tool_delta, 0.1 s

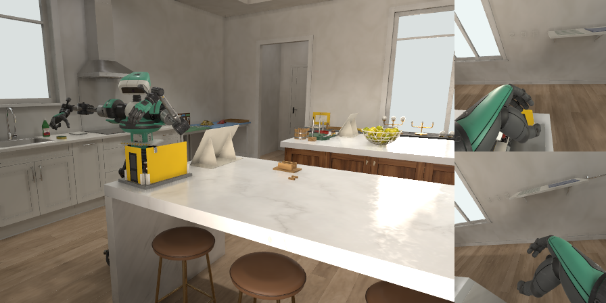R -1090 228 2059, 56 64 -52, -68 0 -73, 60, tips 16 9 125, 24 84 125, 6 84 125, -10 40 66, -22 39 59. L -544 159 1810, -49 86 11, 22 0 98, 39, tips 15 -20 124, 21 -74 125, 4 -74 125, -13 -75 122, -28 -77 109. Base. Camera 519, 0 19 98, 100 0 0

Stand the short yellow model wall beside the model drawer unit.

R500500500500500500501t500500500i500500500m500499500r500500500l500500500 L510526506508515489500t500500500i500500500m500500500r500499500l500499500 B500500500
